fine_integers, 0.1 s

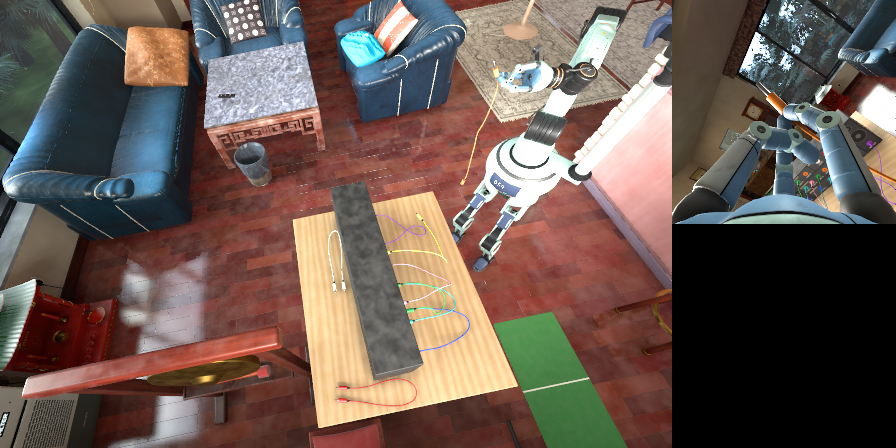R 302 -134 636, 75 -64 16, 12 -10 -99, 14, tips 0 28 102, 7 4 146, -7 5 146. Base. Camera 1232 223 1254, -27 -44 -86, -75 66 -9
30222,-13422,63589,-7221,15465,-18157,1350,0,2824,10190,670,419,14576,-671,455,14586,0,0,0

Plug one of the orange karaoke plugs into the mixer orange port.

30259,-13496,63587,-7214,15480,-18161,1769,0,2820,10192,-1104,256,13580,1097,318,13608,1734,3383,-603
